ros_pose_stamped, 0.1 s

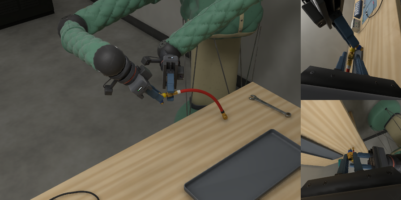R 805 -375 992, -18 63 -76, -96 -27 0, 15. L 792 -334 987, 98 -7 -18, -18 -5 -98, 27. Camera 1721 -399 1663, -80 0 -60, 4 100 -5
right_pose: {position: {x: 0.8052, y: -0.3747, z: 0.9923}, orientation: {x: -0.748, y: 0.566, z: 0.277, w: 0.210}}
right_gripper: {position: 0.0153}
left_pose: {position: {x: 0.7917, y: -0.3336, z: 0.9870}, orientation: {x: -0.541, y: 0.546, z: -0.481, w: 0.422}}
left_gripper: {position: 0.0270}

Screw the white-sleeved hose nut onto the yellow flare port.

right_pose: {position: {x: 0.8053, y: -0.3742, z: 0.9929}, orientation: {x: -0.747, y: 0.566, z: 0.278, w: 0.210}}
right_gripper: {position: 0.0001}
left_pose: {position: {x: 0.7926, y: -0.3320, z: 0.9869}, orientation: {x: -0.626, y: 0.579, z: -0.421, w: 0.310}}
